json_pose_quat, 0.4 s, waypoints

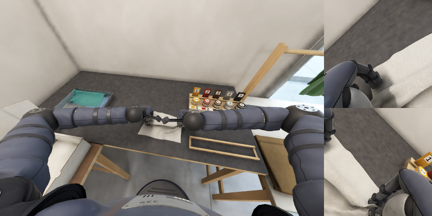R 460 -66 911, 2 0 -100, 100 6 2, 0, tips 15 36 125, 24 50 125, 8 51 126, -10 43 56, -22 42 51. L 498 119 876, 4 0 -100, -99 13 -4, 54, tips 15 -11 124, 24 -80 126, 6 -79 125, -10 -40 66, -22 -39 60. Base. Head 5 50. Camera 127 7 1436, 64 6 -77, 9 -100 0
{"right": {"position": [0.460, -0.066, 0.911], "rotation": [0.006, 0.685, 0.728, 0.009], "gripper": 0.000, "thumb": [0.015, 0.036, 0.125], "index": [0.024, 0.050, 0.125], "middle": [0.008, 0.051, 0.126], "ring": [-0.010, 0.043, 0.056], "little": [-0.022, 0.042, 0.051]}, "left": {"position": [0.498, 0.119, 0.876], "rotation": [0.013, -0.659, 0.752, -0.012], "gripper": 0.054, "thumb": [0.015, -0.011, 0.124], "index": [0.024, -0.080, 0.126], "middle": [0.006, -0.079, 0.125], "ring": [-0.010, -0.040, 0.066], "little": [-0.022, -0.039, 0.060]}, "base": [0.000, 0.000, 0.000], "head": [0.086, 0.871]}

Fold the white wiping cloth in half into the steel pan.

{"right": {"thumb": [0.017, 0.059, 0.116], "index": [0.020, 0.037, 0.121], "middle": [0.005, 0.040, 0.120], "little": [-0.021, 0.042, 0.051]}, "left": {"position": [0.497, 0.119, 0.876], "rotation": [0.008, -0.659, 0.752, -0.008], "gripper": 0.053, "thumb": [0.015, -0.011, 0.125], "index": [0.024, -0.078, 0.126], "middle": [0.006, -0.078, 0.125], "little": [-0.022, -0.039, 0.059]}, "head": [0.088, 0.872]}
